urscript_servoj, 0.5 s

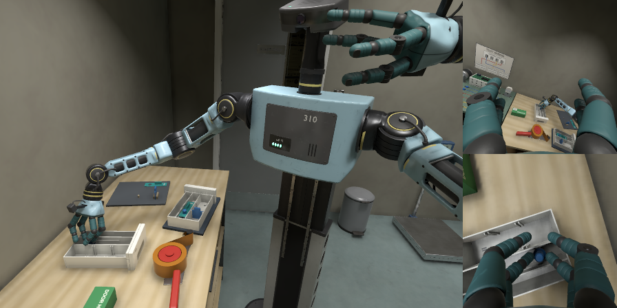R joints 4 50 6 65 -113 63 -135, 468 -555 68, 41 13 -90, 30 -95 0, 23, tips 19 -20 131, 19 20 131, -19 17 131, -19 -17 131. L joints 58 46 5 128 -80 73 -57, 381 136 691, 48 -87 -7, -80 -47 38, 112, tips 19 66 131, 19 -66 131, -19 -66 131, -19 66 131. Torso joints 861. Base. Camera 800 223 679, -78 -50 -37, -55 83 4
servoj([0.0628, 0.8705, 0.1112, 1.1429, -1.9690, 1.1082, -2.3640]) # right
rq_move(201) # right
set_thumb([0.019, -0.020, 0.131]) # right
set_index([0.019, 0.020, 0.131]) # right
set_middle([-0.019, 0.017, 0.131]) # right
set_ring([-0.019, -0.017, 0.131]) # right
servoj([1.0050, 0.7971, 0.0827, 2.2387, -1.3892, 1.2760, -0.9904]) # left
rq_move(0) # left
set_thumb([0.019, 0.066, 0.131]) # left
set_index([0.019, -0.066, 0.131]) # left
set_middle([-0.019, -0.066, 0.131]) # left
set_ring([-0.019, 0.066, 0.131]) # left
set_torso([0.861])
set_base([0.000, 0.000, 0.0000])

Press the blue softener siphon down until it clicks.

servoj([0.0442, 0.8887, 0.1240, 1.1783, -1.9606, 1.1244, -2.3402]) # right
rq_move(203) # right
set_middle([-0.019, 0.018, 0.131]) # right
set_ring([-0.019, -0.019, 0.131]) # right
set_base([0.000, 0.000, 0.0002])
